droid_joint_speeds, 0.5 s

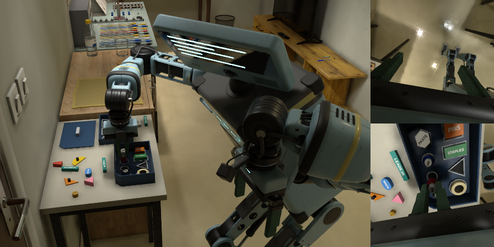R joints 126 58 -96 122 -89 87 -14, 437 -256 864, 0 0 -100, -98 20 0, 15. L joints 47 116 19 127 133 -99 42, 297 362 1095, 0 0 -100, 0 -100 0, 110. Torso joints 342. Base. Camera 636 839 1641, -32 -80 -52, -93 37 0

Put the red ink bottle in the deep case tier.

[-0.13, -0.01, -0.05, -0.01, -0.14, -0.10, 0.01, 1.00, 0.00, 0.00, 0.00, 0.00, 0.00, 0.00, 0.00, 0.00, 0.000, 0.000, 0.000, 0.000]
